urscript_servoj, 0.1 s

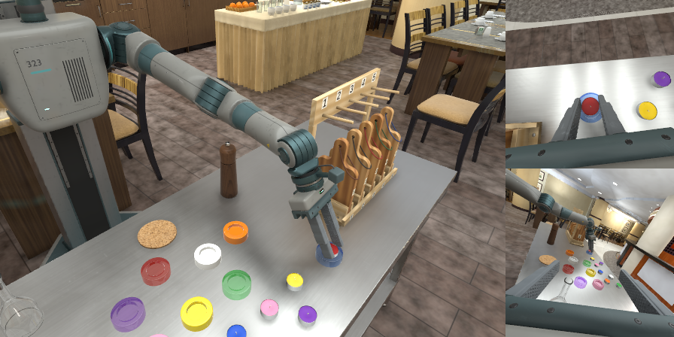R joints 21 55 5 91 126 -73 104, 611 -401 221, 42 89 -16, 89 -37 27, 128. L joints 76 8 -52 29 -138 66 21, 951 217 40, 48 4 -88, 7 -100 0, 37. Torso joints 635. Camera 1165 -312 634, -55 61 -57, 73 68 2
servoj([0.3660, 0.9673, 0.0843, 1.5964, 2.1914, -1.2782, 1.8232]) # right
rq_move(0) # right
servoj([1.3289, 0.1363, -0.9156, 0.5061, -2.4082, 1.1597, 0.3692]) # left
rq_move(182) # left
set_torso([0.635])

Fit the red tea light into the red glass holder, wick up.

servoj([1.3460, 0.1631, -0.9166, 0.5857, -2.3969, 1.2264, 0.3795]) # left
rq_move(194) # left
